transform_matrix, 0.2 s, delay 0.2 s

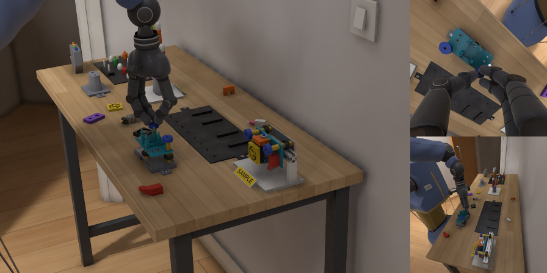R 619 -125 98, 0 1 -100, -73 68 0, 3, tips 0 -14 176, 15 11 177, -15 12 177. Base. Camera 450 -1667 759, 17 89 -42, 98 -21 -5
matrix: -0.682 -0.732 0.004 0.619 -0.732 0.682 0.007 -0.125 -0.008 0.002 -1.000 0.098; gripper: 0.003; thumb: 0.000 -0.014 0.176; index: 0.015 0.011 0.177; middle: -0.015 0.012 0.177
base: 0.000 0.000 0.000

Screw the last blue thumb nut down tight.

matrix: -0.999 -0.047 0.004 0.617 -0.047 0.999 0.001 -0.127 -0.004 0.001 -1.000 0.094; gripper: 0.005; index: 0.015 0.014 0.179; middle: -0.015 0.013 0.179
